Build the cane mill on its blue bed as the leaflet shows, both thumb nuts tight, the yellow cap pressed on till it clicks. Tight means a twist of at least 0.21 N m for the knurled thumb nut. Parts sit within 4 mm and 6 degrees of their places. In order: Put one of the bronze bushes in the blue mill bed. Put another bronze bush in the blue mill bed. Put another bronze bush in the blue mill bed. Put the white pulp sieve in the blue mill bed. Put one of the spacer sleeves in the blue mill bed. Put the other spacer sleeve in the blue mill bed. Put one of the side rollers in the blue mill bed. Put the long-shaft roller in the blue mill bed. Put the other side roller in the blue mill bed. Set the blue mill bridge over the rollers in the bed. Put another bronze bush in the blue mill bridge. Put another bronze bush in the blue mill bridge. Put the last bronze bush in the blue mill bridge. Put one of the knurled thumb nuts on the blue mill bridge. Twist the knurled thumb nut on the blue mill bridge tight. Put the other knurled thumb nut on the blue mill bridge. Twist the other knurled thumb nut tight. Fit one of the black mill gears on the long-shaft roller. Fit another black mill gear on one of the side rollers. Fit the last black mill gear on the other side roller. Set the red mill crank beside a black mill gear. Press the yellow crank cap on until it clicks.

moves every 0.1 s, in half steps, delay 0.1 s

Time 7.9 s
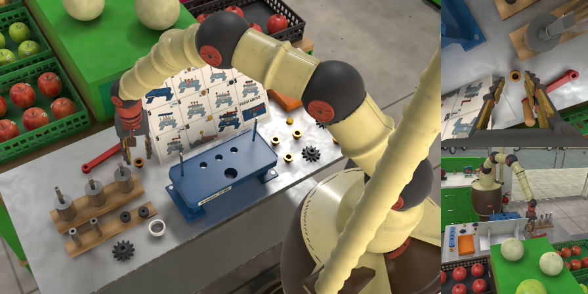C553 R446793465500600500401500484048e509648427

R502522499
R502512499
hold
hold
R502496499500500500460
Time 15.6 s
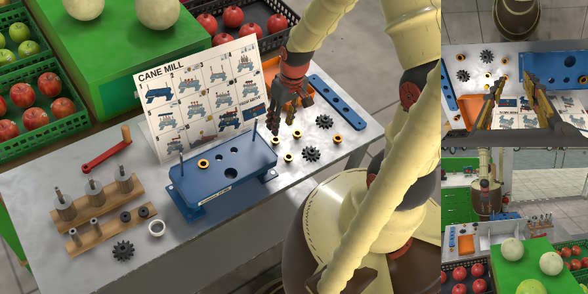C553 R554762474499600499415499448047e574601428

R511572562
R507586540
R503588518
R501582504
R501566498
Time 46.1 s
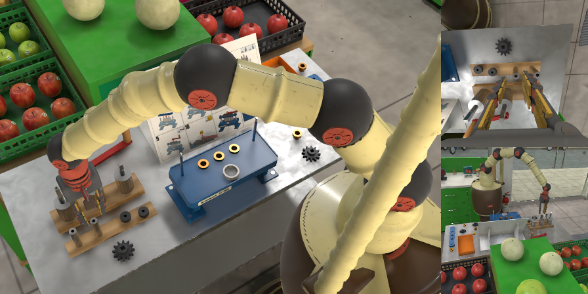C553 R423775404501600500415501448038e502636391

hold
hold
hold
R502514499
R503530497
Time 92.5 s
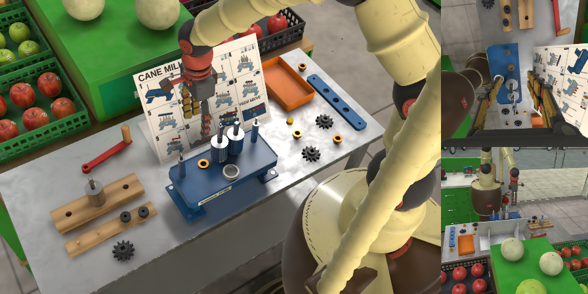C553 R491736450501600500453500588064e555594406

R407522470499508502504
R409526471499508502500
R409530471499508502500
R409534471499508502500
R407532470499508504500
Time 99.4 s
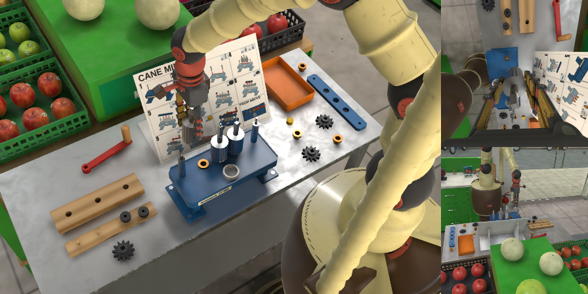C553 R491740449499600500449500586049e552597407

R523570494
R507556498
R502536501
R505522497
R505506497
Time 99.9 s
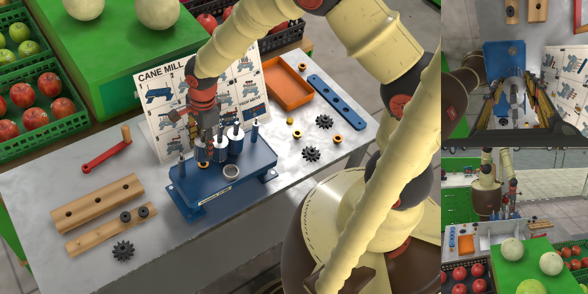C553 R497758448501600500448501585049e546604412

R505496497
hold
hold
hold
R504490501
R506490502
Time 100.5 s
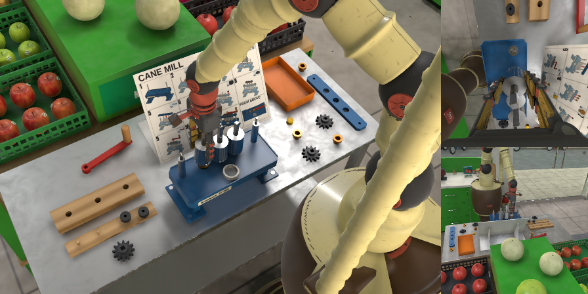C553 R497761448500600500448500585049e545605413

R506492502
R504496501
R504500501
R502500499
R502500499
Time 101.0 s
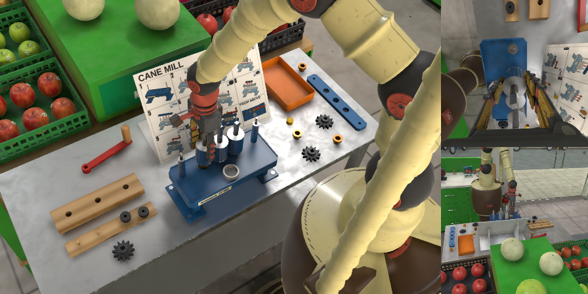C553 R498763449500600500448500585049e544606414

R502500499
R502500499
R502498499
R502498501
R502500501
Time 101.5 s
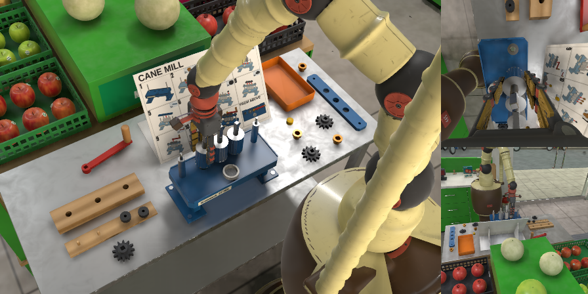C553 R498766448500600500448500585049e543608415

R502500499
R502498499
R502502501500500500515
R504500501
hold
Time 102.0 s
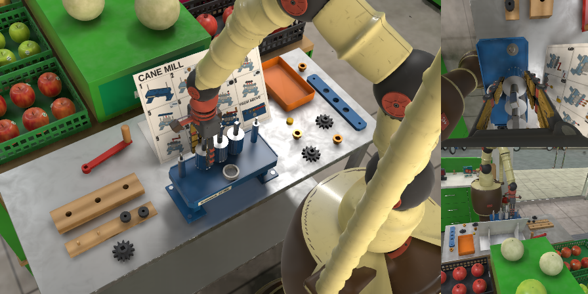C553 R497768449500600500448501585049e542609416

R502498501
hold
hold
hold
hold
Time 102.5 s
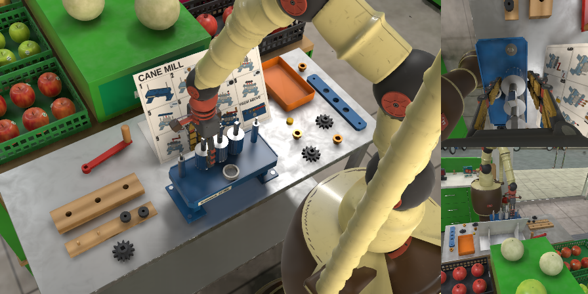C553 R497768449500600500448501585064e541610416

R505496497
R504478499
R502446499
R502416501
R502396499
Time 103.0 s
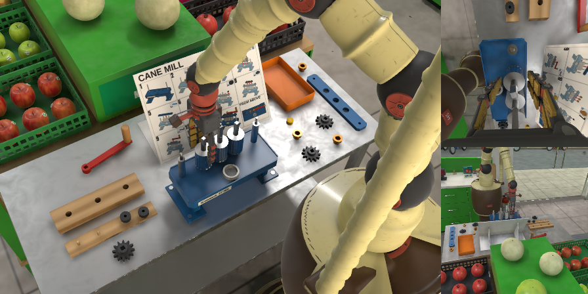C553 R497761449500600500448500585064e544607414

R511392505500498500500
R522394517500494500500
R543412532498486499500
R565436547499476498500
R582462560499468498500
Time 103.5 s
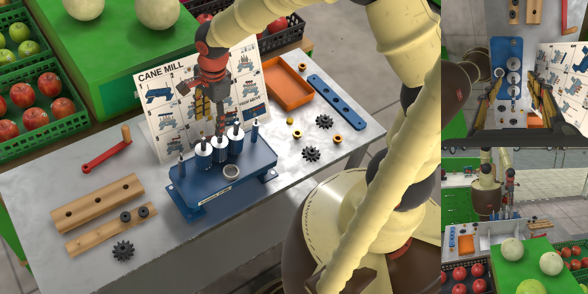C553 R503735453499600500441499581064e559593405

R589484564499466498500
R589506564501466498500
R588526562501466498500
R585542559501468498500
R585550559501470498500
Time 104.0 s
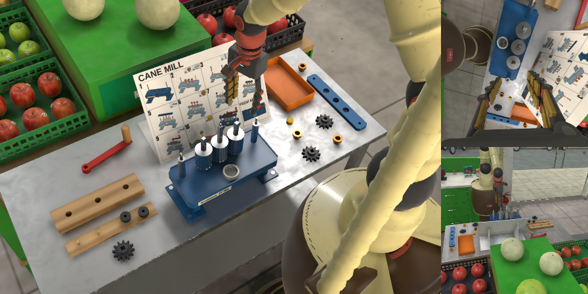C553 R526736470500600499419500559064e569592410

R585550559502470499500
R585548559502470499500
R585546557502468499500
R587546559502468499500
R586544561502468499500
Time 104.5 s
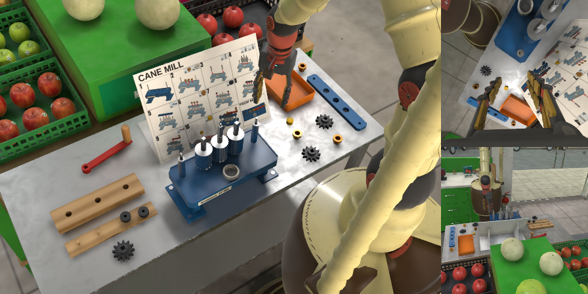C553 R548749486500600499406500534064e573598424

R587546559501468498500
R585546559501468498500
R585548559502470499500
R583548556502470499500
R583548556502468499500
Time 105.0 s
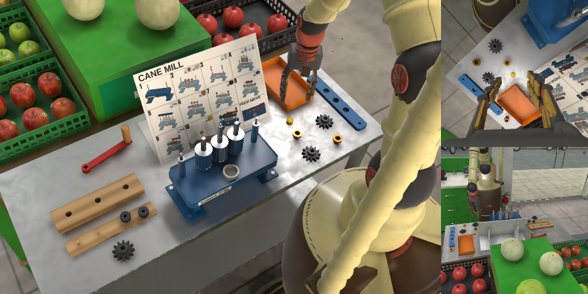C553 R568761501500600499400500508064e581608440

R583548558502468499500
R583548558502470499500
R581550556502470499500
R581550556502468499500
R581548556501468498500
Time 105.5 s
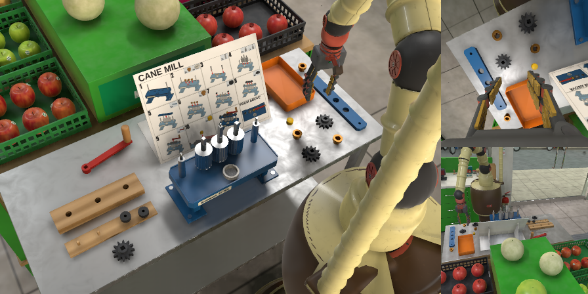C553 R592775519500600499403499477064e592621455

R581548556502470499500
R578548555502470499500
R571548548502472499500
R554544537502478499500
R530542517
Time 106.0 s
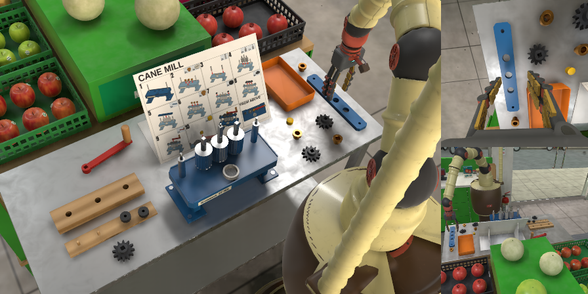C553 R611787533500600499412499453064e604637467

R511532505502496499500
R502516499
R501502498
hold
hold
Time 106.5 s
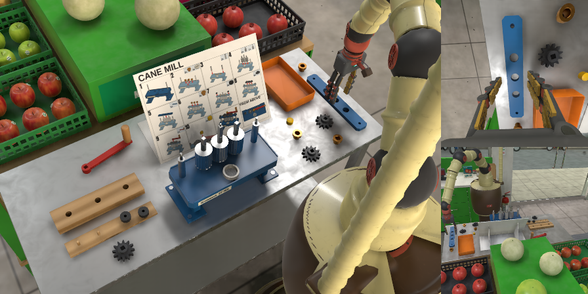C553 R615795536500600499414500448064e606643471

hold
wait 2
R497496495
R495496494
hold
hold
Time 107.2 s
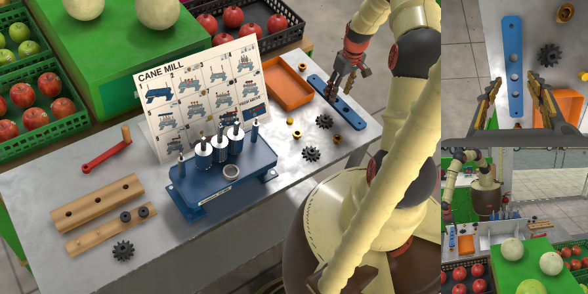C553 R614795535500600500414500448064e606643471

hold
R498512499
R498528501
R498534499
R499526498
R499512498
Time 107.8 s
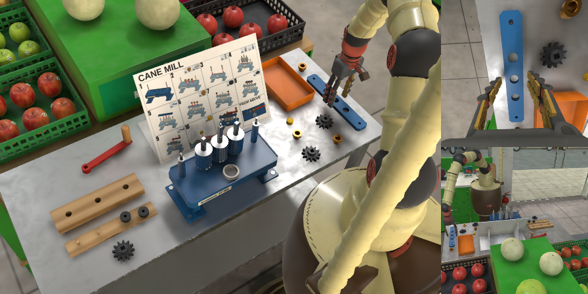C553 R614800536500600499414500448064e606648473

hold
hold
R499496498500500500460
R501498498500500500460
R501498498500500500460
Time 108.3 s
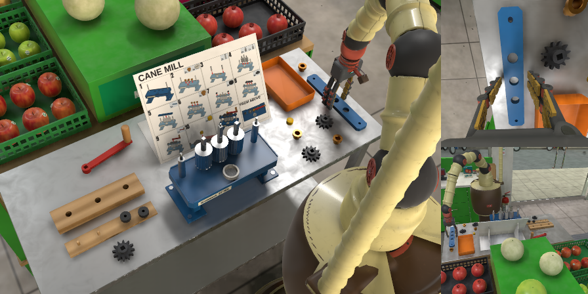C553 R614802536500600499414500448064e606649473

hold
hold
R499494498502500501460
R499494498502500501460
R499496496500500500490
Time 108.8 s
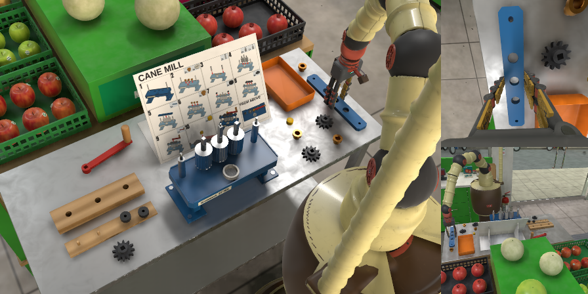C553 R614802536500600499414500448046e606649473

R499496496500500500490
R499496498500500500490
hold
R501496498
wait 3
R499464498
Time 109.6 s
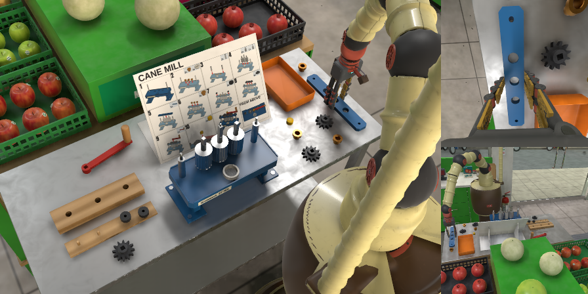C553 R614802536500600500414500448045e606649473

R495430494
R483402489501506498500
R467398471500514500500
R447408459500522500500
R434424449498528499500
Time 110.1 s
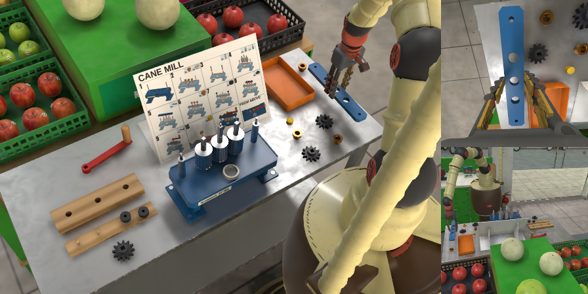C553 R610786533500600500412500453045e603635466

R427434445498530499500
R427436445498530501500
R427434443499530502500
R425434442499530502500
R425434442498530501500
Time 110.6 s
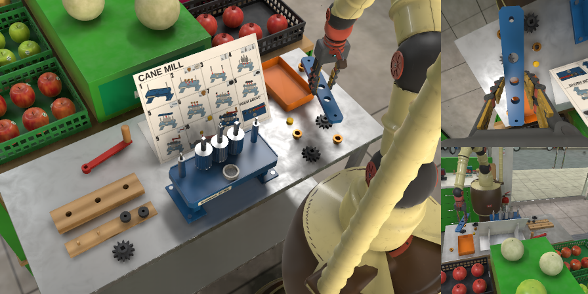C553 R590767517500600501402501482045e593617453

R425436442498532499500
R425436444500532500500
R425436442499530502500
R425436442498530501500
R425436442498530501500
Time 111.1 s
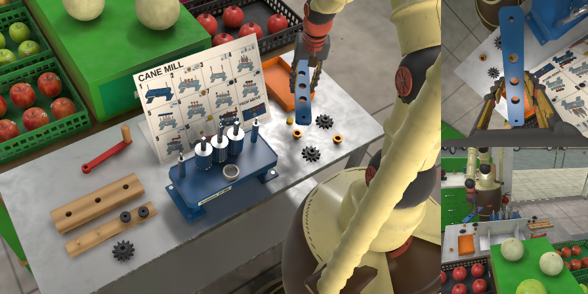C553 R570751502501600501401501511045e584604436

R423438444499532502500
R424438442499532502500
R424440440500530500500
R424444440498530499500
R420456439498534501500
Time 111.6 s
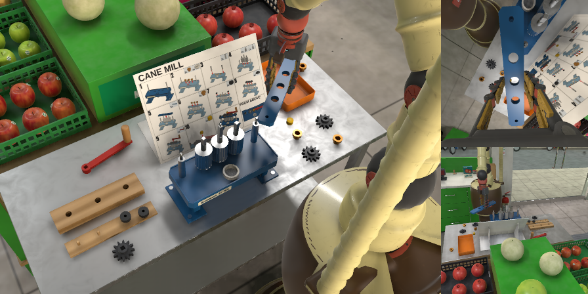C553 R550736486501600501408501540045e578594419

R416468437499536502500
R415482435499536502500
R416490433499536502500
R414496432499536502500
R416500433499536502500
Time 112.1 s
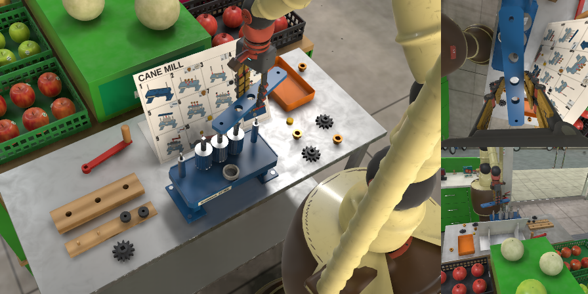C553 R529731471501600501425501566045e572590408

R419504436499534504500
R427506443499530504500
R453510463498520501500
R476516482498510501500
R493512494
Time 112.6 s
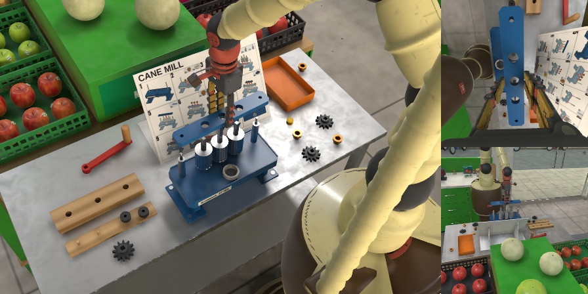C553 R509735456502600500447501585045e564592405

R501502498501502502500
hold
hold
hold
hold
